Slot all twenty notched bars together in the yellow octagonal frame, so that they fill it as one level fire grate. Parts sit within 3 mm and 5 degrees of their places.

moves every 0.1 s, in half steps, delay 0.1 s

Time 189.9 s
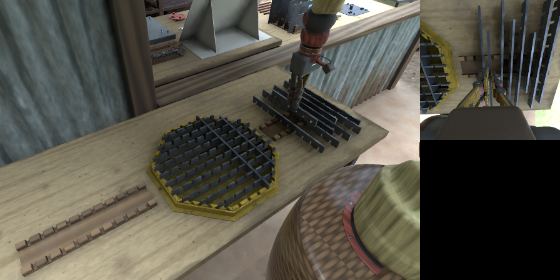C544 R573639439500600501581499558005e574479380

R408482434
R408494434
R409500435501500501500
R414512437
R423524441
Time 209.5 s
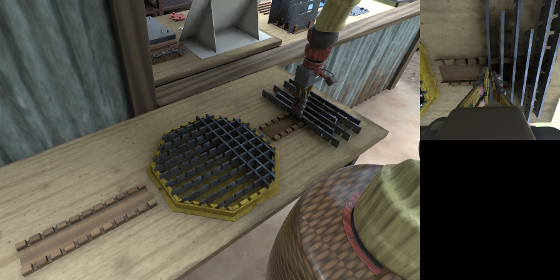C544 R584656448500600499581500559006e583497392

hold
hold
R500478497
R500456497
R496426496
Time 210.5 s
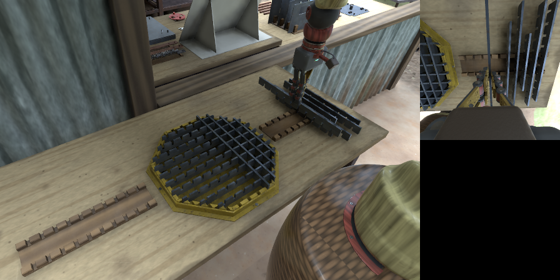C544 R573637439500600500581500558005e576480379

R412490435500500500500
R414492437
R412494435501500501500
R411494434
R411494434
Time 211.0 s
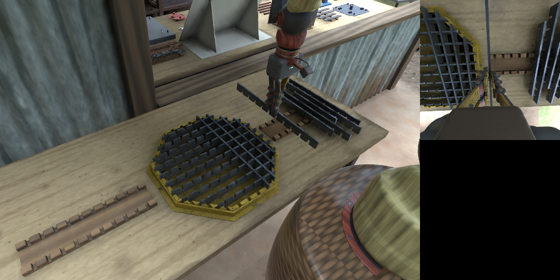C544 R551636423501600502581499558005e562475371

R411496434
R411496437
R409496435
R411496437501500501500
R414500434
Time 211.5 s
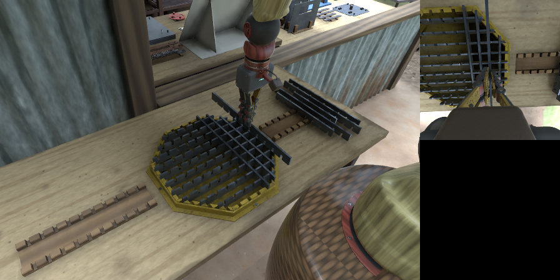C544 R528636407501600502581498558005e548473363

R419510439
R428522448
R450532465
R476532482
R494518494
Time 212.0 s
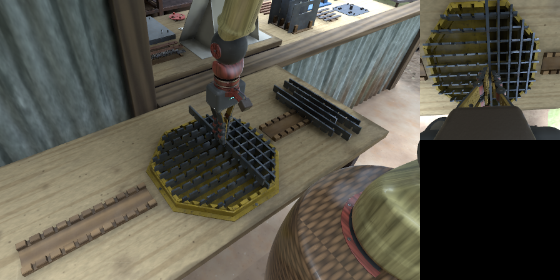C544 R512643396501600502581498558005e536477360

hold
hold
hold
hold
hold
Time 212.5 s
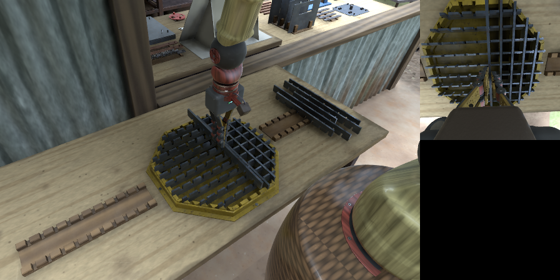C544 R512644395501600502581498558005e536477360

R501496501
R503496503
hold
Re494496514
hold
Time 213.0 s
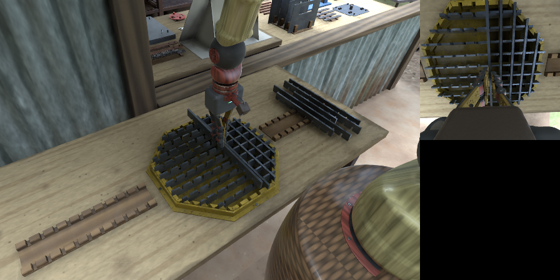C544 R512644396501600502581498558005e535478361

hold
R503498500
R506504497
R506510497
R504514499
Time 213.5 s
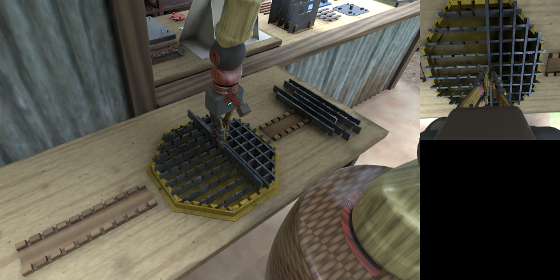C544 R512646396501600502581498558005e535479362

R503514500
R501512501
R501510501
R503510497
R504506496
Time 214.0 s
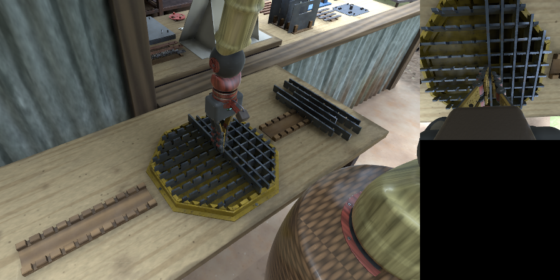C544 R512650396501600502581498558005e533482365

R504502496
R506500497497500500500
R504502499496500499500
R503502500
hold
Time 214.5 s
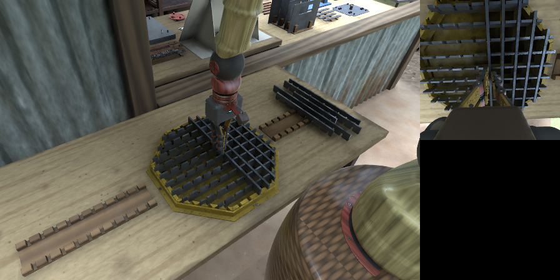C544 R512652396501600500581499558005e532484366

R501496499
hold
hold
R503494500
hold
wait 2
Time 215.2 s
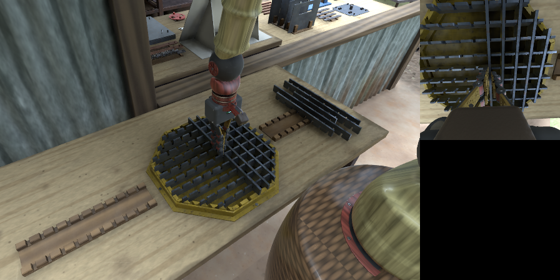C544 R512653396501600500581499558005e532484366

hold
hold
R503496500500500500510
R503496500500500500507
hold
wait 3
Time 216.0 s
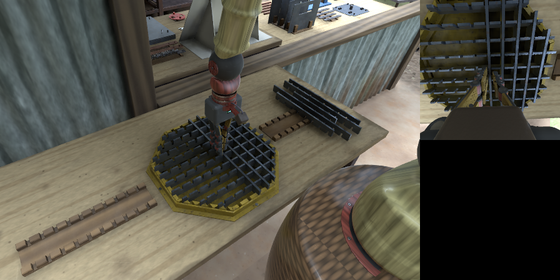C544 R512652396501600500581499558013e532484366

hold
hold
R508476500500500500505
R516456504
R541442518
R571446531
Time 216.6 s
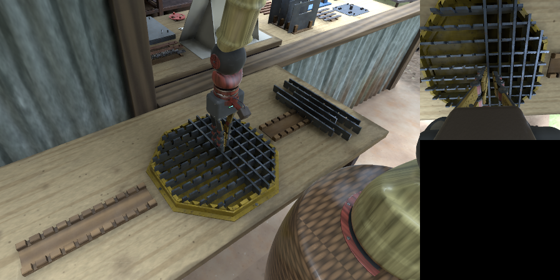C544 R516646397502600500581499558016e537479364

R592458544
R599472548
R601484549
R601488549
R602490548
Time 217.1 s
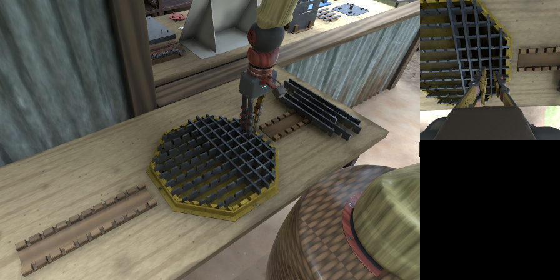C544 R540639410501600500581500558018e554474368

R602492548
R602492548
R603492549
R603492549
R601492549
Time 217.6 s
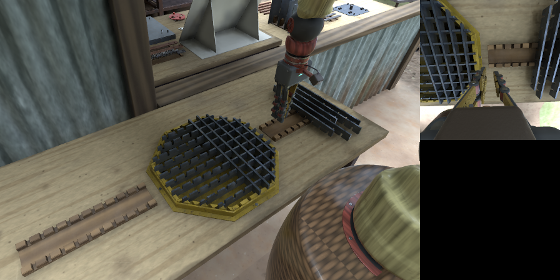C544 R565638422500600500581500558018e571475373

R599492548
R599490548
R601492546
R599490548500498500500
R596492545
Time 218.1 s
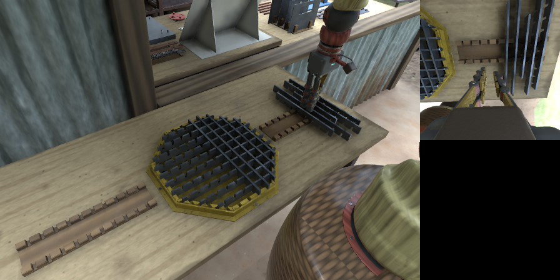C544 R591636435500600499581501559018e586479377

R589490544501500499500
R569494532
R547494521
R523496508
R507494501
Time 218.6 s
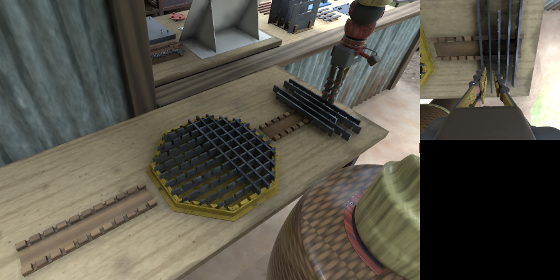C544 R607635444500600500581501559018e595483380

hold
hold
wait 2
R497496497
R496496496
hold
